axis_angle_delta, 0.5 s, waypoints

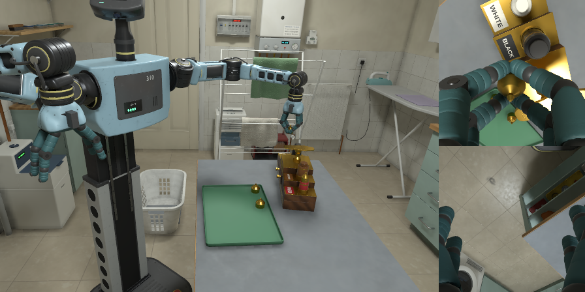R 327 -372 393, 0 0 -100, 0 100 0, 112, tips 19 -66 131, 19 66 131, -19 66 131, -19 -66 131. L 432 553 230, -1 -1 -100, 99 14 -1, 0, tips 19 5 130, 19 -8 130, -19 -7 130, -19 6 130. Base. Camera 936 -655 707, -54 74 -41, 80 60 4

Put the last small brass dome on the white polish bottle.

right position: 0.0 0.0 0.0
left position: 0.4 7.8 -7.4; rotation: 0.71 -0.35 -0.61 0.8; gripper: 0.0; thumb: 0.0 -0.6 -0.3; index: 0.0 1.1 -0.5; middle: 0.0 1.1 -0.5; ring: 0.0 -1.2 -0.6
